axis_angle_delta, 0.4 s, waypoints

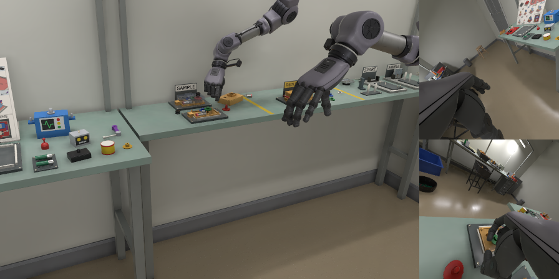R 284 -361 56, 1 1 -100, 70 72 2, 9, tips 15 29 108, 22 63 110, 5 44 73, -11 40 64, -27 38 58. L 435 380 272, 0 0 -100, -100 0 0, 96, tips 15 12 123, 26 -105 124, 5 -106 125, -16 -106 122, -40 -102 103. Base. Camera 1027 1029 587, -41 -81 -41, -90 44 3

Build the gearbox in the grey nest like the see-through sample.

right position: -4.6 -1.5 0.8; rotation: -0.18 0.15 0.97 3.5; gripper: 0.8; thumb: 0.0 0.0 0.0; index: 0.0 0.0 0.0; middle: 0.0 0.0 0.2; ring: 0.0 0.0 0.1; little: 0.0 0.0 0.1
left position: 0.0 0.0 0.0; rotation: 0.83 -0.53 0.15 0.1
base: 0.0 0.0 0.0
